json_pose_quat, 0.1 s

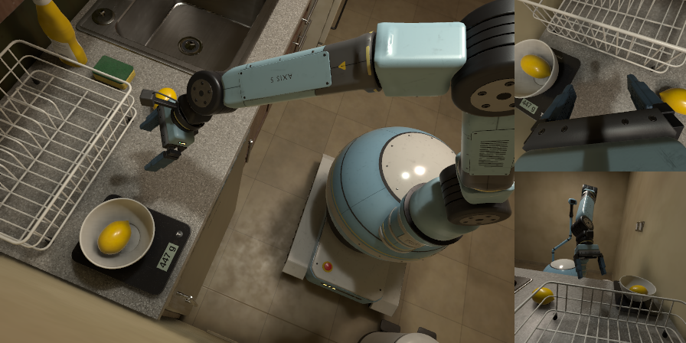R 377 -753 1025, 37 -55 -75, -83 -56 0, 94. Camera 660 -472 1734, -42 -5 -91, -36 93 11
{"arm": {"position": [0.377, -0.753, 1.025], "rotation": [0.165, 0.827, -0.438, 0.311], "gripper": 0.094}}

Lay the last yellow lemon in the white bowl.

{"arm": {"position": [0.325, -0.759, 1.017], "rotation": [0.169, 0.824, -0.424, 0.335]}}
